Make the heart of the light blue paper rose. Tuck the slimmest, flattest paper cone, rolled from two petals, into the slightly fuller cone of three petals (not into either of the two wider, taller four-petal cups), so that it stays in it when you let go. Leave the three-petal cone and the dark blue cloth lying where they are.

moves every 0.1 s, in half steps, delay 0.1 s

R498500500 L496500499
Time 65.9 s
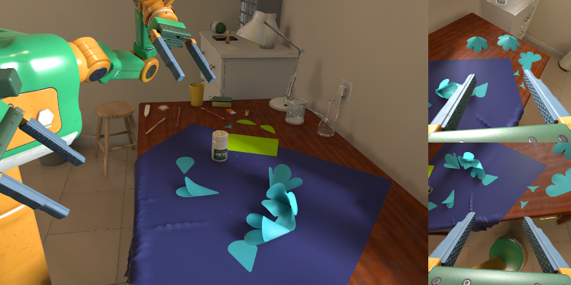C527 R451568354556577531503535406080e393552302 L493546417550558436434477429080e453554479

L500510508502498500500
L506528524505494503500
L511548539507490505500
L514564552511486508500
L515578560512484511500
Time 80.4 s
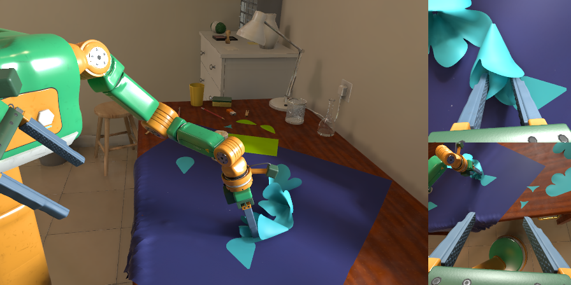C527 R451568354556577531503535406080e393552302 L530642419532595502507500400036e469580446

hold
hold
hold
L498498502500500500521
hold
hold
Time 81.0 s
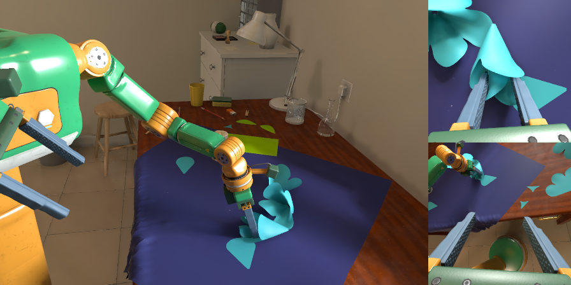C527 R451568354556577531503535406080e393552302 L530642419532595502507500400047e469580446

hold
L496496499
L490482498
L482462498
L478442500500500498500e500484531
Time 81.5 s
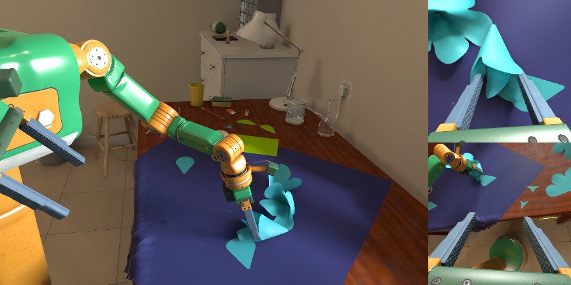C527 R451568354556577531503535407080e393552302 L529640419532595502507500400057e469580447

L478428500501500494500
L476416497500500492500
L476408497500500492500
L480414498502500492500e517462526
L482426498501500494500e524452525
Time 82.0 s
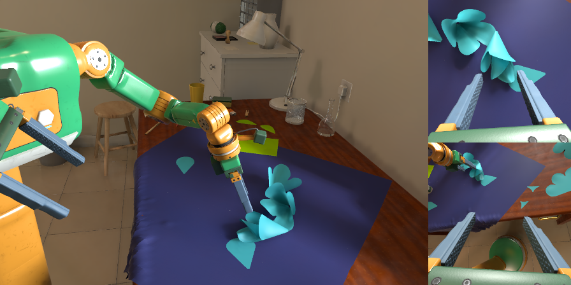C527 R451568354556577531504535407080e393552302 L523619418538592502506500400057e469575455

L486444499501498496500e520456520
L490462500e516466511
L494480499500500500500
L496492499
hold
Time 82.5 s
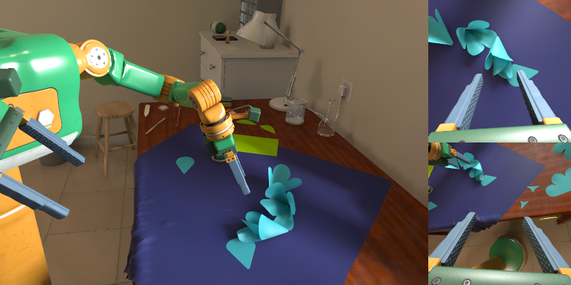C527 R451568354556577531503535407080e393552302 L521608418541591503507500400057e473565460

hold
hold
hold
hold
hold
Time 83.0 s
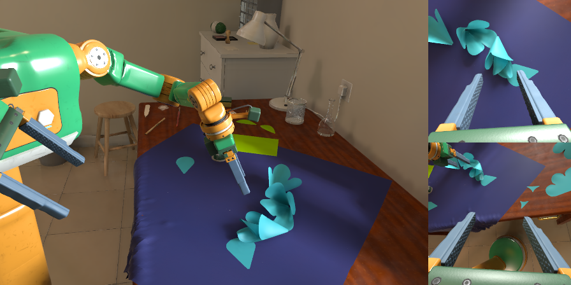C527 R451568354556577531503535406080e393552302 L521608418540591503507500400057e473565460

hold
hold
hold
hold
hold
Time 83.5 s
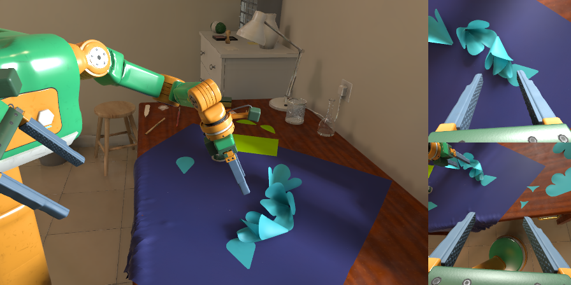C527 R451568354556577531503535406080e393552302 L521608418540591503507500400057e473565460

done
